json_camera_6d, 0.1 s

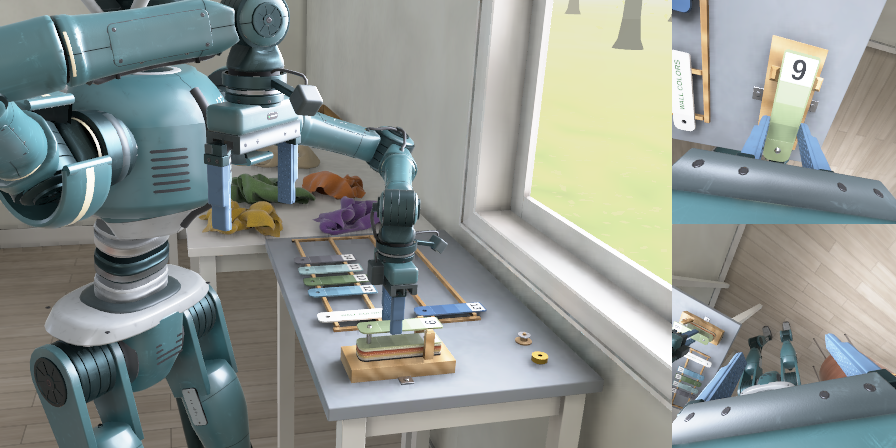R -92 -22 835, -2 94 33, -53 27 -81, 110. L 98 170 1273, -3 94 33, 22 33 -92, 39. Base. Camera 668, 3 -94 -33
{"right": {"position": [-0.092, -0.022, 0.835], "rotation": [0.849, 0.193, -0.491, -0.527, 0.267, -0.806], "gripper": 0.110}, "left": {"position": [0.098, 0.170, 1.273], "rotation": [0.976, -0.048, 0.215, 0.218, 0.329, -0.919], "gripper": 0.039}, "base": [0.000, 0.000, 0.000]}

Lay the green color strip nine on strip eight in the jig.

{"right": {"position": [-0.092, -0.022, 0.836], "rotation": [0.849, 0.193, -0.491, -0.527, 0.267, -0.807], "gripper": 0.110}, "left": {"position": [0.098, 0.176, 1.276], "rotation": [0.976, -0.049, 0.214, 0.218, 0.327, -0.920], "gripper": 0.033}, "base": [0.000, 0.000, 0.000]}
